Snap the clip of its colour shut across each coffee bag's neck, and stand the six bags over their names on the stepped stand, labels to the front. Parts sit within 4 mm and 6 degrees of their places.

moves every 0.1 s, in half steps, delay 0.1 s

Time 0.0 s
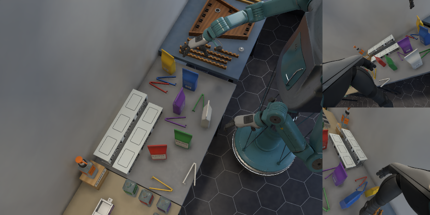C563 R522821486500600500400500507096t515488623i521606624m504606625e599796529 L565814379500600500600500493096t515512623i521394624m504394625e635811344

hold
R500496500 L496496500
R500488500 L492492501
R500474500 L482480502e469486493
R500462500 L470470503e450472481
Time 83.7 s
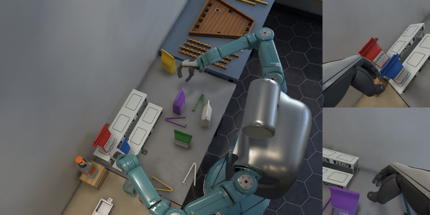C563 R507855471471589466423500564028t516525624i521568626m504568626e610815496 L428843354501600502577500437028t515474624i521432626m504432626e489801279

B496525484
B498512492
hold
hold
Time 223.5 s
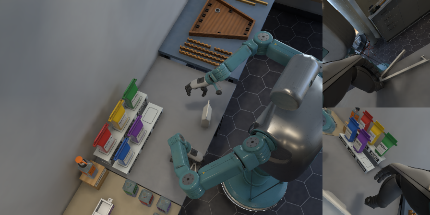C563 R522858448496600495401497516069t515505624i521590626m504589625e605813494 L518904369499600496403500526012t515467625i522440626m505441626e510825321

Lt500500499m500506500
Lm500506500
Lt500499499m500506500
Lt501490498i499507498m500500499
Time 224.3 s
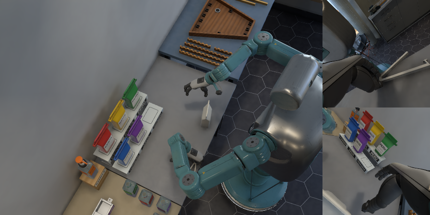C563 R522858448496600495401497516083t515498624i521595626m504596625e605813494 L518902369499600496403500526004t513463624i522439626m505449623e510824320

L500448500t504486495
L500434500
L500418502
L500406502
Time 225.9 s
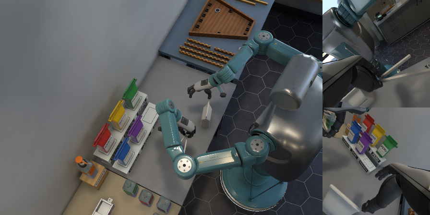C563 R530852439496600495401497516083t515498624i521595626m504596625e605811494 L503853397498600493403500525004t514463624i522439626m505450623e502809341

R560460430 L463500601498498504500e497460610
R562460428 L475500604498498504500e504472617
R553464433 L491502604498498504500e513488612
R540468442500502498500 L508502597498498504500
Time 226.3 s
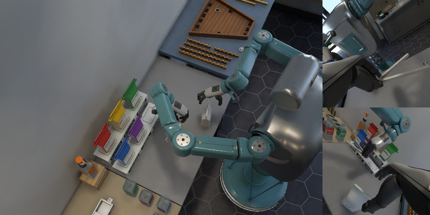C563 R541845426496600495401497516083t515498624i521595626m504596625e601807490 L499853415497599490403499523004t515464624i522439626m505450623e502804365

R521472452502502496500 L529502589498498504500
R504480462504502496500 L548502581498498504500
R480488478504502496500e479468470 L565502573498498504500
R461496490504504496500e485458474 L580502567498498504500
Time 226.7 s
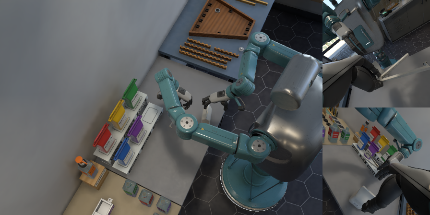C563 R542841419498600497402499518083t515498624i521595626m504596625e596802483 L508853433495599488403498522004t515464624i522439626m505450623e507804381

R454508497504504496500e487460474 L590502560498498502500
R460516500504504498500e490472477 L595500554498498502500e522496542
R474520501e493488487 L592502548e522496540
R490518501500502500500 L586502545498500500500e526498543
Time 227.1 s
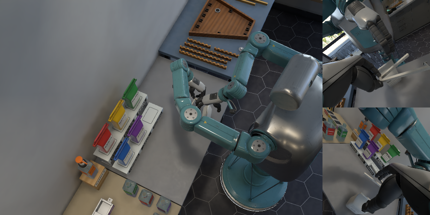C563 R534843418500600500402500520083t515498624i521595626m504596625e593795479 L526853444493599486402496521004t515464624i522439626m505450623e512804390

R498512502 L574506540498498500500
L563508535498498502500
L548512523
L533516515
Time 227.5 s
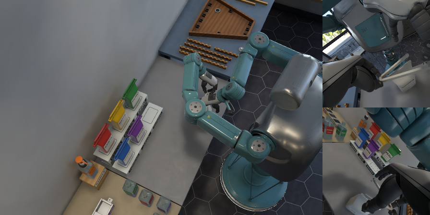C563 R534845419500600500402500521083t515498624i521595626m504596625e593796479 L541856451492598484402496521004t515464624i522439626m505450623e517805398

L517518510
L506514505
L500508500
hold
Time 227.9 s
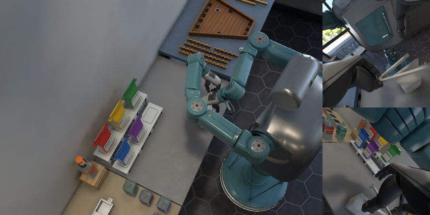C563 R534845419500600500402500521083t515498624i521595626m504596625e593796479 L542858452493598484402496521004t515464624i522439626m505450623e518807399

Lt505486495i498516494
hold
hold
Rt500501500i500501500 L500500500500498500500
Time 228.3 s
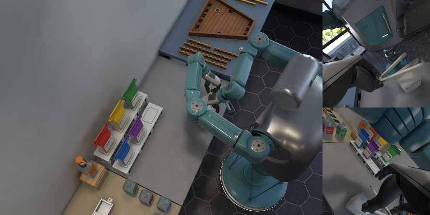C563 R534845419500600500402500521083t515498624i521595626m504596625e593796479 L542858452493598484402496521005t516464625i520439626m505450623e518807399

Rt500506501i500498500m500498500 L500502500500496498500
Rt500503500i500499500 L500504502500494498500
R500502500t500504500m500499500 L498506502500492498500
R500506500t500508500i500496500m500497500 L498508502502492500500
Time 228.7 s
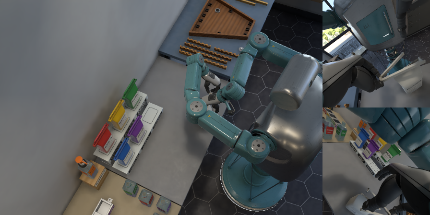C563 R534845419500600500402500521077t515502625i521594626m504594625e593796479 L542859452495599484401497516005t516464625i520439626m505450623e517807398

R500512500t500501500i499500500m500499500 L500514502502492500500
R500522498t500497500i500499500 L500522500
R502534498 L498528500t502485495
R502544500 L498530500e502510500
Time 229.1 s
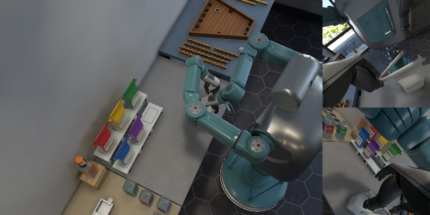C563 R534851418500600500402500521077t515501625i521593626m504593625e593799479 L542864452495599485401497513005t516464625i520439626m505450623e517810397

R500550500e498538500 L500530498e500508500
R500548500e500550502 L499522492500498500500
R500544500e500548500 L495514485500496498500
R500538500e502546500 L492504481502494498500
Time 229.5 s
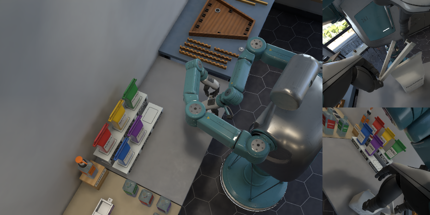C563 R534859418500600500402500521077t515501625i521592626m504593625e593807479 L541868451495599485401497512005t515464625i520439626m505450623e516811396

R500536500e502548498 L494502477500494500500
R500534500e504542498 L494500481500494500500
R500532500e504540496 L495500487
R500526500e504536496
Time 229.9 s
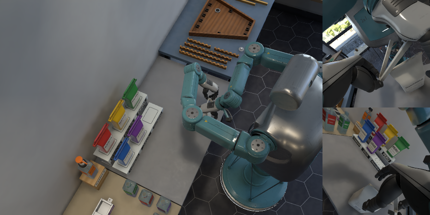C563 R534866418500600500402500521077t515501625i521592626m504593625e593816479 L540868447496599485400497508005t515464624i520439626m505450623e513811391

R500518500e504530498 L500502496
Re504516500
Lt502486495
R500500500
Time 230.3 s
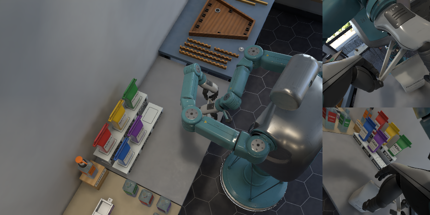C563 R534868418500600500402500521077t515501625i521592626m504593625e594820478 L540868447496599485400497508005t515464624i520439626m505450623e512811391

hold
hold
R500492500 L501500506
R500480500 L503500510
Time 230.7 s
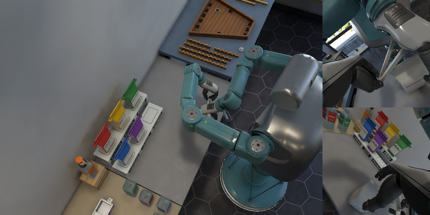C563 R534868418500600500402500521077t515501625i521592626m504593625e594820478 L540868447496599485400497508005t515464624i520439626m505450623e513811391

R500468500 L504500519
R500460500 L505498525
R500454500 L508494523
R500452500 L504488517
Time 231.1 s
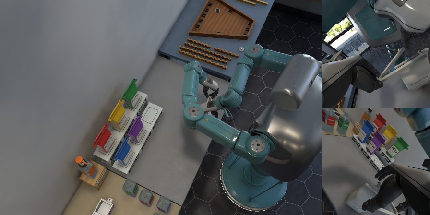C563 R534860419500600500402500521077t515501625i521592626m504593625e593816479 L542867452496599485400498508005t515464624i520439626m505450623e515812395

R505452507e499456508 L501476508
R513448513e506436519 L500466502
R523438527e519416534 L500458500
R535426536e526424537 L502456500
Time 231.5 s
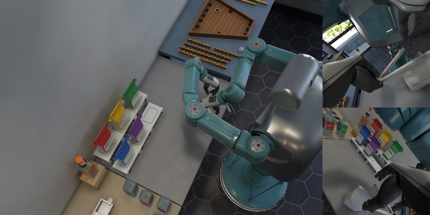C563 R537849421500600500402500521077t515501625i521592626m504593625e595804482 L542861453496599485400497508005t515464624i520439626m505450623e516808396

R540420542e536442544 L502452500
R540418544 L500450500t502486496i500517494
R536428540 L500454500
R529442531 L500462500
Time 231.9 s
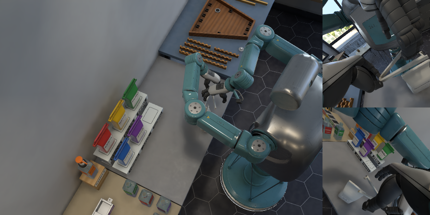C563 R545833430500600500402500521077t515501625i521592626m504593625e602794490 L542851453496599485400497508005t513465625i522441626m505450623e515804396

R518462520 L500474500
R511476513 L498482500
R505488507 Lt505485495i498514494
hold
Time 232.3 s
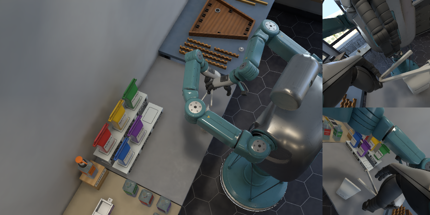C563 R548827433500600500402500521077t515501625i521592626m504593625e605791493 L542847453496599485400497508004t512465625i522441626m505450623e516802396

hold
hold
hold
B500501500
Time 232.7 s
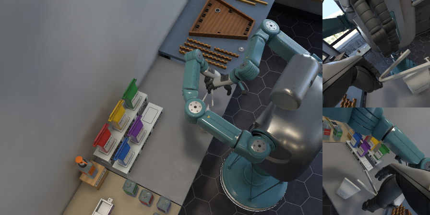C563 R548827433500600500402500521077t515501625i521592626m504593625e605791493 L542847453496599485400497508004t512465624i521441626m505450623e516802396

Lt506485495i499515494 B498509500
B494522500
B491532501
B491532501
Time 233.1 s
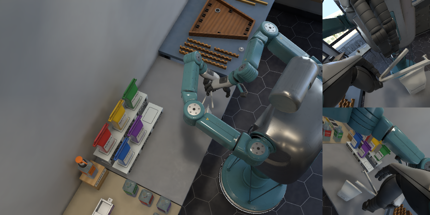C563 R544827426500600500402500521077t515501625i521592626m504593625e601791486 L538847445496599485400497508005t514465625i521441626m505450623e512802389

B495520500
hold
hold
hold
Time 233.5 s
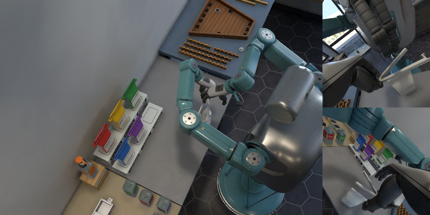C563 R542827422500600500402500521077t515501625i521592626m504593625e599791481 L536847441496599485400497508005t514465625i521441626m505450623e509802384

hold
hold
hold
hold
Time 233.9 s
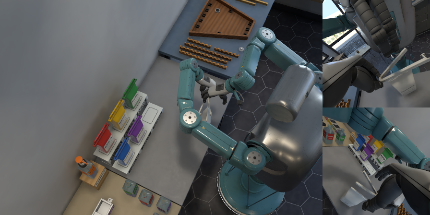C563 R542827421500600500402500521077t515501625i521592626m504593625e599791481 L536847441496599485400497508005t514465625i521441626m505450623e509802384

R496508496 L502502502
R493518491 L506506505
R487538487 L511512513500502500500
R482554480500498500500 L514518520
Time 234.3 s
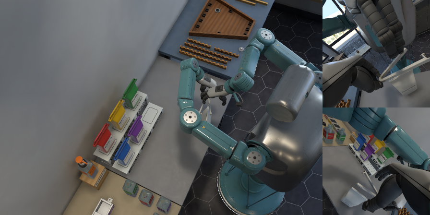C563 R540833419500600500402500521077t515501625i521592626m504593625e597793480 L537849443496599485400498509005t514465625i521441626m505450623e510802385

R475574473 L518526522500504502500
R471582469500498500500 L518530524
R475580473 L514532518
R482568482500498502500 L509530511
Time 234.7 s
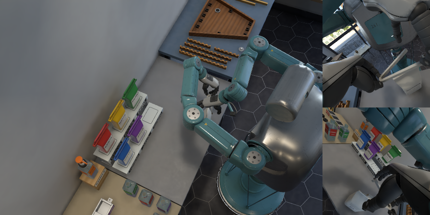C563 R535847414501600500402501519077t515501625i521592626m504593625e592802475 L540854446495599485401497510005t514465625i521441626m505450623e514806390

R491550489 L504524504
R496532496 L502516502
R500514500
hold
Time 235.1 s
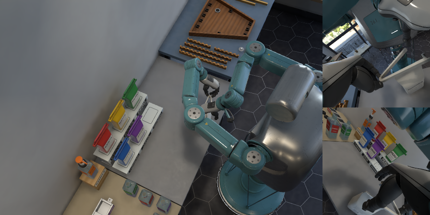C563 R533854413500600500402500519077t515501625i521592626m504593625e591807474 L541858447495599485401497510005t514465625i521441626m505450623e515808391

hold
L500500500500502500500
hold
L500500500
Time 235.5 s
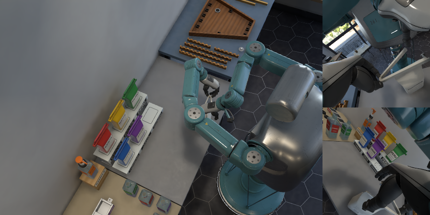C563 R534854413500600500402500519077t515501625i521592626m504593625e591807474 L541858447495599485401497511005t514465625i521441626m505450623e515808391

R500496498e500490500 L500500500500498500500
R501490494500498500500 L500500500500496500500
R501480488500496500500 L496500498502492500500
R502468480500496500500 L492500495502486498500
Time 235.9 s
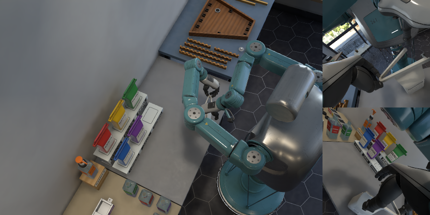C563 R534852412500600500402500518077t515501625i521592626m504593625e591805474 L540858447495599485400497508005t514465625i521441626m505450623e514808390

R506460481500496500500 L485498490502478498500
R509460487500496500500 L474500483502472498500e464496456
R514464501500496500500 L458500476504468498500e456494439
R518466516500496500500 L439500466504464498500
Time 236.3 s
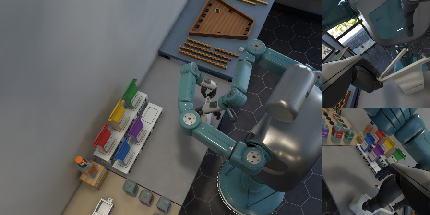C563 R536844409499600500401499515077t515501625i521592626m504593625e590801473 L535858444499599487401498489005t514465625i521441626m505450623e507807381

R518476524 L422498456504462500500
R510488521 L411500449504462500500
R495504514500504498500 L407500444504464500500e465498408
R481518504500506498500 L405500442504464500500e473496411
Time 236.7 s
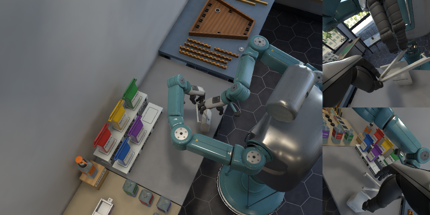C563 R537841413500600500401500514077t515501625i521592626m504593625e593800476 L518858434502600490407498463005t514465625i521441626m505450623e499808363

R478524498500508500500 L403500444504466500500e481496416
R482520496 L405502444504466500500e486500420
R488512497500504500500 L405502446504466502500e489500431
R494506499 L409500446504468502500e495500435
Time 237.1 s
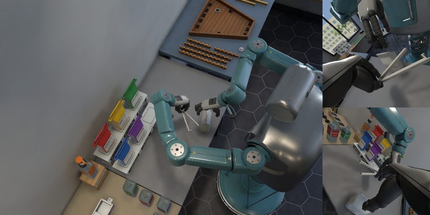C563 R534845413500600500402500519077t515501625i521592626m504593625e591802474 L498858422503600494419499441005t514465625i521441626m505450623e495807346

L419506451504470502500e497502447
L432516461502472502500
L452530475502478502500
L471544489502484502500
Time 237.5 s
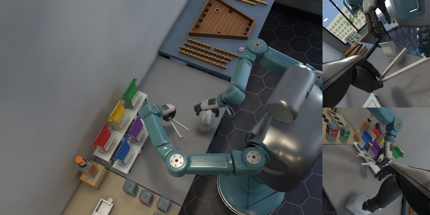C563 R534845413500600500402500519077t515501625i521592626m504593625e591802474 L484861414503600497432500426005t514465625i521441626m505450623e495809338

L492556501500488502500
L509570513500492500500
L526582525
L535592532e506536523
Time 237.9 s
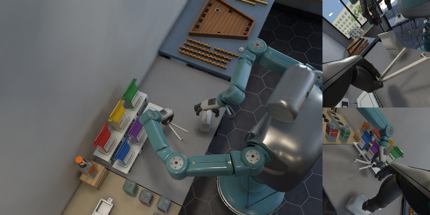C563 R534845413500600500402500519077t515501625i521592626m504593625e591802474 L485875416503600498437500423005t514465625i521441626m505450623e496815338

L537592532e507536527
L535588530e509538531
L528578523e509538527
L517566514e510532521
